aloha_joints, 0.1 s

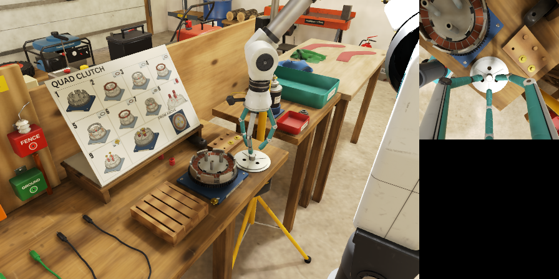R joints -48 130 10 113 -78 40 -62, 395 -322 47, 0 0 -100, 19 -98 0, 36, tips 0 -25 199, 21 12 199, -21 12 200. Torso joints 430. Base. Camera 59 414 591, 48 -69 -54, -82 -57 0
[-0.846, 2.273, 0.178, 1.975, -1.367, 0.695, -1.078, 0.20, 0.000, -0.025, 0.199, 0.021, 0.012, 0.199, -0.021, 0.012, 0.200, 0.430, 0.000, 0.000, 0.000]

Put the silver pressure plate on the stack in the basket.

[-0.867, 2.276, 0.179, 1.967, -1.375, 0.680, -1.073, 0.20, 0.000, -0.025, 0.200, 0.020, 0.012, 0.200, -0.021, 0.013, 0.200, 0.430, 0.000, 0.000, 0.000]
